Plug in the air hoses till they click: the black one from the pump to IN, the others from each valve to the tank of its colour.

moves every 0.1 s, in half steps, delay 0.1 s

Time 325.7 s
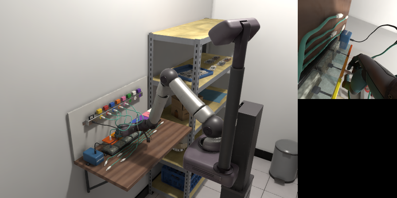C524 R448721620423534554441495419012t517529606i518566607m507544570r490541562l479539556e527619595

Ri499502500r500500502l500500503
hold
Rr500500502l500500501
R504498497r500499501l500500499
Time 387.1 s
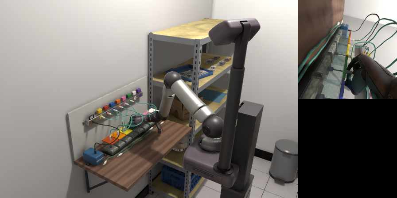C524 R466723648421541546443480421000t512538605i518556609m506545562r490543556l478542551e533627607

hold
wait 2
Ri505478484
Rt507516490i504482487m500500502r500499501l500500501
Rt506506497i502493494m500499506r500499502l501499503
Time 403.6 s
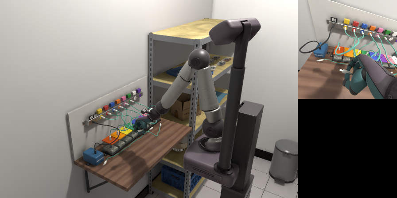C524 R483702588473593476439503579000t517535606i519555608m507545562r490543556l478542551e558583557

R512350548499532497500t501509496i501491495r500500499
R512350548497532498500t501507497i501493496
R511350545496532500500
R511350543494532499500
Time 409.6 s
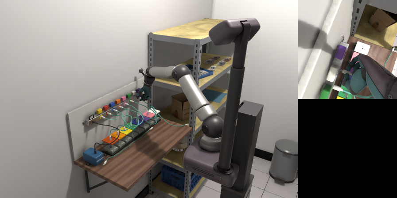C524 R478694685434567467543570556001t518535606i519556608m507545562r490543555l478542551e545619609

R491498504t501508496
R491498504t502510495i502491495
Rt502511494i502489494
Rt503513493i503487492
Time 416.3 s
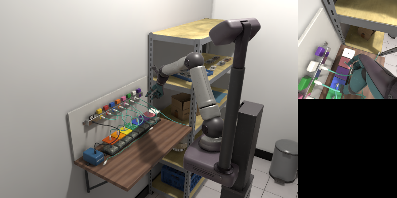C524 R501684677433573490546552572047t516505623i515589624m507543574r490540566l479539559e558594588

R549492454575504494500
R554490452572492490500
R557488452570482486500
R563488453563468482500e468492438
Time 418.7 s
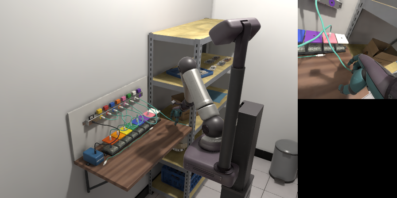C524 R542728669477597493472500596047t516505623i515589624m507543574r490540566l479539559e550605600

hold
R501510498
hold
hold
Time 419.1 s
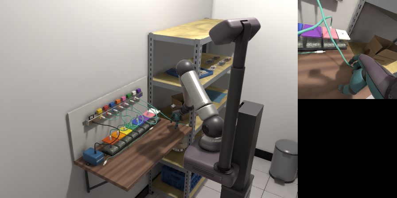C524 R542733669477597493472500596047t516505623i515589624m507543574r490540566l479539559e548610603

hold
R503510499
R503522499
R504536497
R502544492
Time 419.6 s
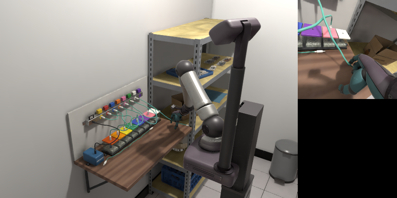C524 R542735669477597493473500596047t516505623i515589624m507543574r490540566l479539559e548611604

R500538475
R499530453
R496516434
R497508420e466496474
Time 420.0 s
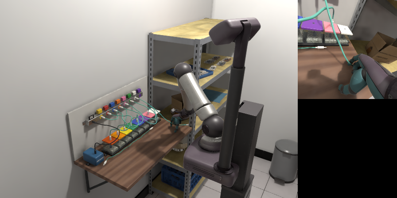C524 R542741667477597493472500596047t516505623i515589624m507543574r490540566l479539559e546615606

R494502412
R494502409
R489500409
R484500411
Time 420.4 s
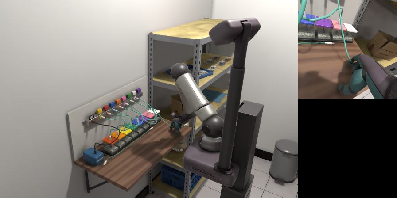C524 R541742654477597493473500596047t516504623i515589624m507543574r490540566l479539559e541614602

R478500412
R474500412
R473500414m499500501
R471500413
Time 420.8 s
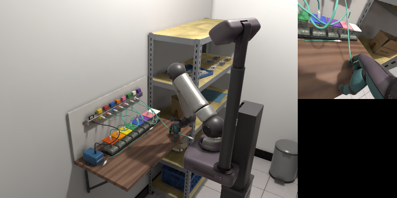C524 R538742641477597494473500596047t516505623i515590624m507543574r490540566l479539559e536612597

R470498414e455496450
R468498413e455498445
R468498418
R471494424
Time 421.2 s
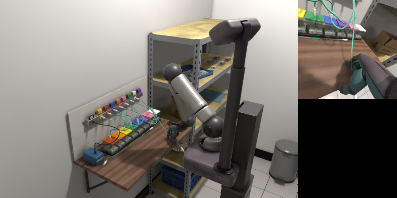C524 R534742628477597493473500596047t516505623i515589624m506543574r490540566l479539559e530611590

R478484444
R486470467
R495452493
R500434509
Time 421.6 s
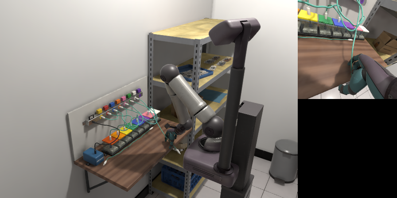C524 R530740619477597493473500596047t516505623i515589624m506543575r490540566l479539559e526609582

R505418516
R505410516
R505414512
R502424508
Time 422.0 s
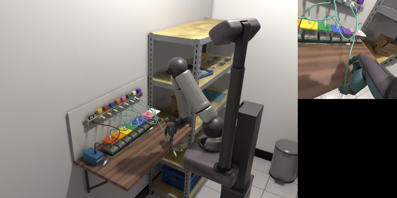C524 R529730620477597493473500596047t516505623i515589624m506543575r490540566l479539559e537597575

R503448506
R503470504
hold
hold
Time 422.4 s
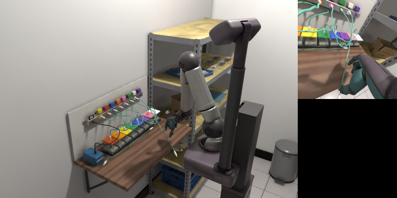C524 R530720621477597493473500596047t516505623i515589624m506543575r490540566l479539559e549589568

hold
hold
hold
hold
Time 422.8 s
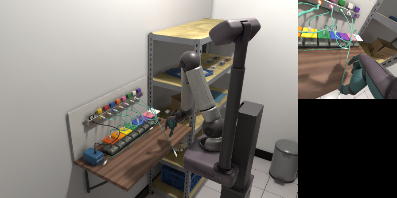C524 R530720621477597493472500596047t516505623i515589624m506543575r490540566l479539559e549589568

R502500501
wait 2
R504504497501488494500t500504495i501491488
R507508495502476488500t500510487i501488483
R511514492503460479500t500511484i501490486
R514518492501448473500t501510488i501491494e504504521
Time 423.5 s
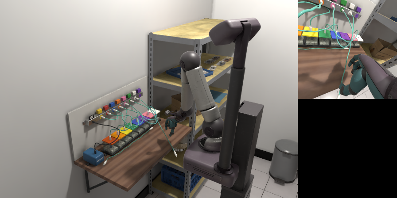C524 R530720621479598493469500595037t516510618i516579614m506543575r490540566l479539559e549589568

R517522491500440472500t501510494i501490499e508504527
R518522489499434474500t501510498i501495500
R518524489498432476500t501509500i501495500
R519524487497432477500t499498500i500498499m501500499
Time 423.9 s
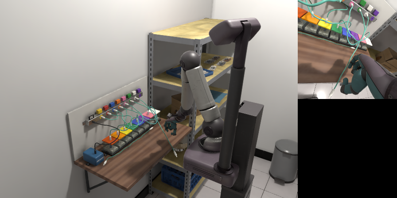C524 R532723620495599490443506582018t517523606i517569608m506543574r490540566l479539559e550589572

R519524487495432481500t500503498i501491496m501500497r500501498l500500498
R520526488494430485500t500500499i500498500m500501500r500500501l500500501
R520526488494428490500t501502500r500500501
R521528487494428494500t500501500i500499501m500500501r500500501l500500501
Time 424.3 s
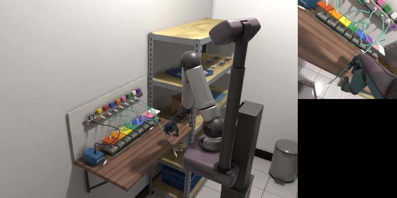C524 R535727618510599489419515557012t517527605i518563606m506543573r490540565l479539558e551591578

R519526487497428498500t501509497i502491496m500500498r500500497l500500498
R518524489498430503500t500501500i500501500m500500501r499500500l500499500
R515522490500430509500t500499501m500500501r500500501l500500501
R514520492502430513500
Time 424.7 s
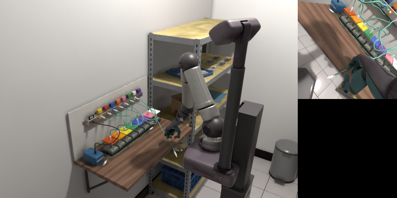C524 R538731617516598492404518523005t518532604i519560605m506544573r490540565l479539558e550595585

R511520492503430515500
R508522493505430519500
R507522495509432521500
R507522495510434524500
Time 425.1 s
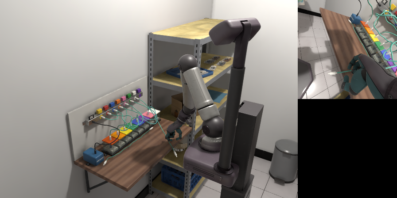C524 R539735616511599499401511487011t517528606i518565607m506544574r490540566l478539560e550600592

R506518497511440522500
R505516496510450519500
R504510497508466514500
hold
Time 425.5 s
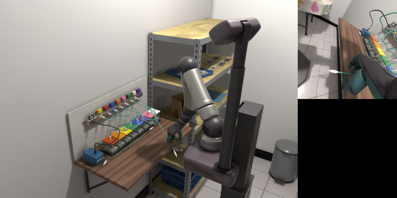C524 R540738616499600505410502456011t517528606i518566607m506544574r490540566l478539560e551604599

hold
hold
hold
hold
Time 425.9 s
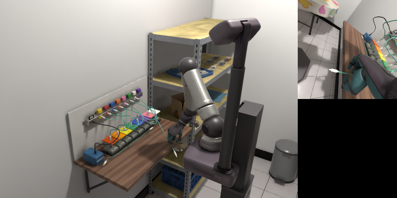C524 R540739616495600507414500449011t517528606i518566607m506544574r490540566l478539560e552605601

R505512491505498503500
R508528482512494507500
R512548470519492511500
R514560462524488514500
R513566464525488516500
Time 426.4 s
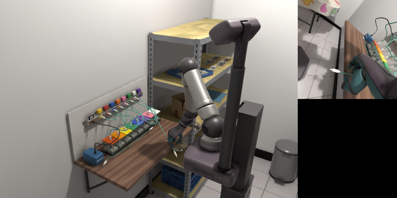C524 R540742614492599512415500447011t517528606i518566607m506544574r490540566l478539560e553607603

R510564469523490515500
R504554484
R498540495510496506500
R496524503
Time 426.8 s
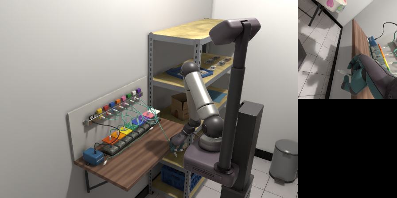C524 R541751610484596523418500443011t517528606i518566607m506544574r490540566l478539560e556615611

hold
hold
hold
hold
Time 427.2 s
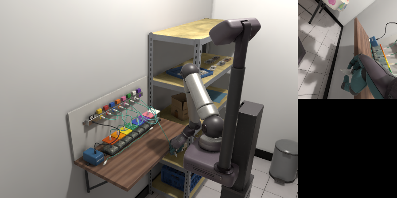C524 R541754611483595525419500442011t517528606i518566607m506544574r490540566l478539560e557618614

R500502500502498501500
R500506500503498502500
Rr500500499
hold
hold
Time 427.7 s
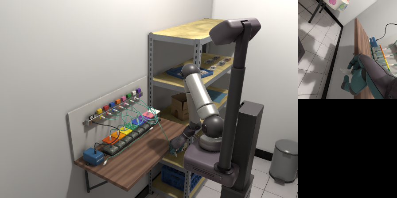C524 R541755611481595526419500441011t517528606i518566607m506544574r490540566l478539560e557618614

Rr499500500
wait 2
Rt500505500i500496500r500500501
hold
Ri500496500
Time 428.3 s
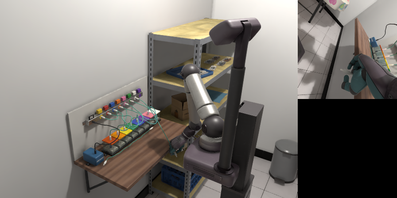C524 R541755611481595526419500441008t517530606i518564607m506544574r490540566l478539560e557618614

Ri500495500
Rt500501500
Rt500498500i500495500
Rt500496500i500495500
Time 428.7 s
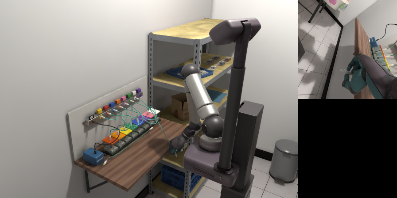C524 R541755611481595526419500441003t517533606i518559608m506543574r490540566l478539560e557618614

hold
Ri500495500
Rt500503500i500498499
Rt501510496i502492495m500500498r500501498l501500498
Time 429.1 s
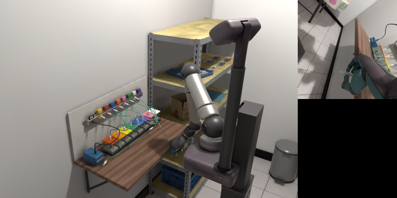C524 R541755611481595526419500441004t517530606i519554608m506543574r490540566l478539560e557618614

Rt502516493i503488491m500500497r500500497
Rt502516491i503485489m500500497l501500497
Rt501517491i503483488m500500497r500500497
Rm500500497r500500497l501500497
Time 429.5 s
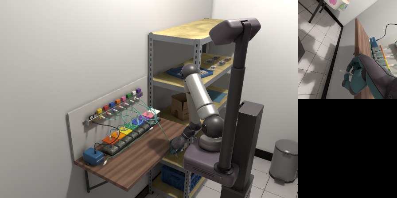C524 R541755611481595526419500441000t518534606i519554608m506544571r490540563l479539557e557619614

Rm500500497r500500497
Rm500500497r500501497l500500498
R501500498t501514491i503484489m500500497r500501497l500500498
Rt501511494i503487492m500500497l500501498
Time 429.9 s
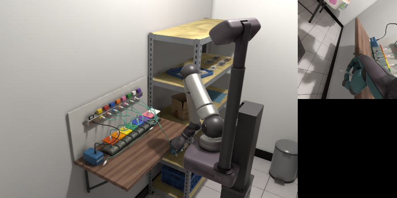C524 R541755611481595526419500441000t518534607i519554608m506544567r490540559l479540555e557619614

Rm500500497r500501498l500501498
Rt500506496i502490494r500501498l500501498
R500500496m500501498l500501498
Rr500501499
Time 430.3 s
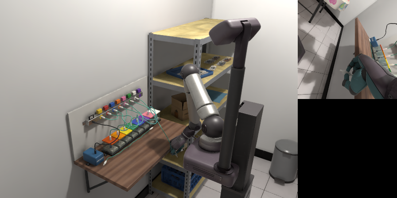C524 R541755611482595526419500441000t518534607i519555609m507544564r490541557l478541552e557619614

Rm500501499r500502499l500501499
hold
hold
R501482498
R501464503502500501500
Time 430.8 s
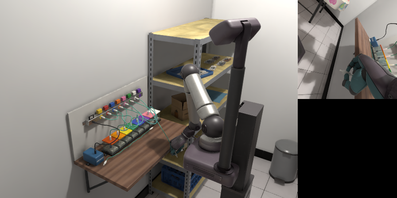C524 R540755610482595526419500441001t518534607i519555609m507545563r490543556l478542551e557619614

R497448517508502507500
R494438536516504512500
R488430562522504517500
R482422586528506520500
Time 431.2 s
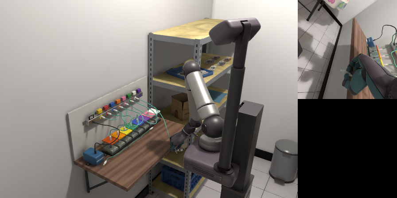C524 R540748614479593530419500442001t518534607i519555609m507545563r490543556l478542551e558613611

R477418606530506524500
R476418617532506525500
R475420622534506526500
R474420623534506526500
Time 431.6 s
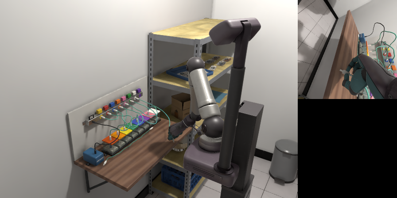C524 R536736630469584544417499444001t518534607i519555609m507545563r490543556l478542551e563606606

R474422623535508524500
R473422622535508524500
R472426624535508524500
R468430627534508526500
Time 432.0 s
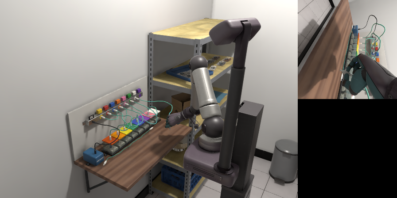C524 R531724649461571559415498447001t518534607i519555609m507545563r490543556l478542551e566604604

R464438629534506526500t499507496i502489493
R459446631534506526500
R453458632534506526500t499506496i501490493
R448468634535508524500t500508495i500489492
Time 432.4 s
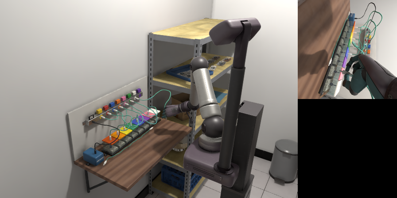C524 R525714669455554571414496449001t517534607i522555609m507545563r490543556l478542551e568606607

R441480634535508524500t501510494i498488492
R435492633533508523500t503512493i498487491
R428504629528506520500t502513492i503484489
R425514618522506517500t503515491i504483488
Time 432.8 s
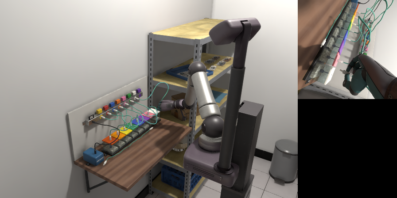C524 R516710690453536581413493452001t517534607i519555609m507545563r490543556l478542551e567615615

R434522589t503516490i504482487e484584546
R453528556
R474524527
hold
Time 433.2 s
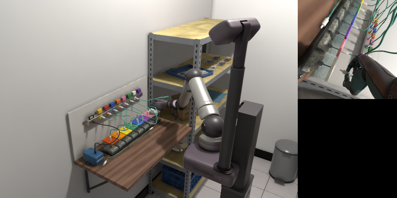C524 R506713704452527584412491453001t517534607i519555609m507545563r490543556l478542551e564628622

R496506500502500501500t502512493i503485490
Rt501507496i502490493
Ri502490494
hold
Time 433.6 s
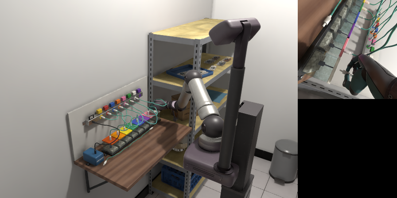C524 R505715705452526584412491453001t517534607i520555609m507545563r490543556l478542551e564630623

hold
hold
R502506497502500497500
R503512495506500494500
R503514495
